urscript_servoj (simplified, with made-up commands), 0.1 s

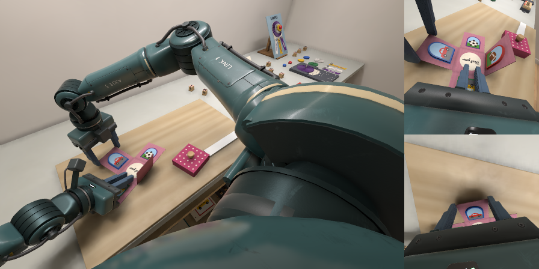R joints 96 31 -113 80 -81 70 36, 537 -177 45, 1 0 -100, 19 -98 0, 72. L joints 73 16 -105 94 -121 14 14, 422 -160 28, 15 -84 -53, -98 -18 1, 14. Torso joints 371. Base. Head -54 45. Camera 78 -65 482, 42 -57 -70, -80 -59 0
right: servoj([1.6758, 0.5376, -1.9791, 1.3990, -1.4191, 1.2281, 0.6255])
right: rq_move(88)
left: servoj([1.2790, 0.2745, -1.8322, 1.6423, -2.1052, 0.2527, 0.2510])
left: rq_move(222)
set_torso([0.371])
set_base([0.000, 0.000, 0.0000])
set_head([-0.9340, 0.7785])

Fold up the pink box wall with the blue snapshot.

right: servoj([1.7315, 0.5873, -1.9686, 1.4946, -1.4086, 1.2691, 0.6634])
right: rq_move(101)
left: servoj([1.2800, 0.2735, -1.8363, 1.6409, -2.1015, 0.2562, 0.2511])
set_base([0.000, 0.000, -0.0001])
